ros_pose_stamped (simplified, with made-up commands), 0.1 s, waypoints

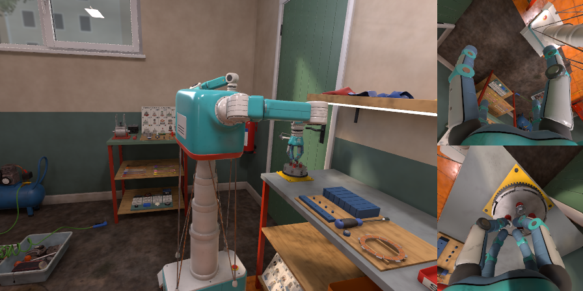R 481 -106 114, 0 0 -100, 98 -21 0, 16, tips 0 -15 123, 15 0 123, 0 14 123, -14 0 123. L 299 363 330, 0 0 -100, 0 -100 0, 126, tips 0 73 123, 73 0 123, 0 -73 123, -73 0 123. Base. Camera -366 -1096 482, 36 90 -24, 93 -36 3
right_pose: {position: {x: 0.4808, y: -0.1062, z: 0.1139}, orientation: {x: 0.779, y: 0.627, z: -0.003, w: 0.000}}
right_gripper: {position: 0.0156}
right_thumb: {thumb_x: 0.0000, thumb_y: -0.0148, thumb_z: 0.1230}
right_index: {index_x: 0.0149, index_y: 0.0000, index_z: 0.1229}
right_middle: {middle_x: 0.0000, middle_y: 0.0143, middle_z: 0.1229}
right_ring: {ring_x: -0.0142, ring_y: 0.0000, ring_z: 0.1230}
left_pose: {position: {x: 0.2993, y: 0.3631, z: 0.3298}, orientation: {x: 1.000, y: -0.001, z: -0.001, w: 0.000}}
left_gripper: {position: 0.1261}
left_thumb: {thumb_x: 0.0000, thumb_y: 0.0727, thumb_z: 0.1231}
left_index: {index_x: 0.0728, index_y: 0.0000, index_z: 0.1231}
left_middle: {middle_x: 0.0000, middle_y: -0.0728, middle_z: 0.1231}
left_ring: {ring_x: -0.0728, ring_y: 0.0000, ring_z: 0.1231}
base: {forward: 0.0000, left: 0.0000, turn_left: 0.000}

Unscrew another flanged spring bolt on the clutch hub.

right_pose: {position: {x: 0.4810, y: -0.1011, z: 0.1141}, orientation: {x: 0.939, y: 0.344, z: -0.003, w: -0.001}}
right_index: {index_x: 0.0152, index_y: 0.0000, index_z: 0.1231}
right_middle: {middle_x: 0.0000, middle_y: 0.0141, middle_z: 0.1229}
right_ring: {ring_x: -0.0141, ring_y: 0.0000, ring_z: 0.1230}
left_pose: {position: {x: 0.2990, y: 0.3632, z: 0.3303}, orientation: {x: 1.000, y: -0.001, z: -0.001, w: 0.000}}
